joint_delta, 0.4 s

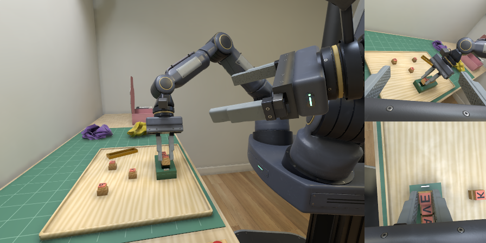R joints -29 58 2 74 5 51 103, 490 136 68, -10 39 -92, 97 25 0, 23. L joints 69 -9 5 126 69 80 72, 346 338 268, 82 -53 -23, -40 -81 44, 110. Torso joints 424. Camera 405 641 285, 7 -98 -21, -100 -7 0

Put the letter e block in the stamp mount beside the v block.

R510517503512503467486491 L500501500499500499500500
